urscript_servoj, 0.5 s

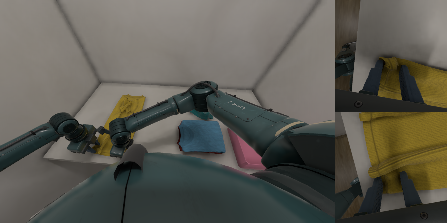R joints 72 -1 -104 90 64 -63 28, 348 141 798, 9 25 -96, 94 -33 0, 30. L joints 45 57 -67 109 63 -82 -60, 397 270 796, 1 0 -100, 95 -32 0, 29. Torso joints 400. Base. Head -14 50. Camera 103 -19 1323, 62 -16 -77, -24 -97 0
servoj([1.2510, -0.0231, -1.8214, 1.5752, 1.1122, -1.1012, 0.4882]) # right
rq_move(185) # right
servoj([0.7893, 0.9985, -1.1651, 1.8946, 1.1015, -1.4383, -1.0557]) # left
rq_move(188) # left
set_torso([0.400])
set_base([0.000, 0.000, 0.0000])
set_head([-0.2454, 0.8727])

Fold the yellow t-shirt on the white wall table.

servoj([1.2523, -0.0189, -1.8195, 1.5545, 1.1254, -1.0991, 0.4614]) # right
rq_move(221) # right
servoj([0.7937, 0.9836, -1.1651, 1.8747, 1.0982, -1.4353, -1.0622]) # left
rq_move(224) # left
set_base([0.000, 0.000, 0.0001])
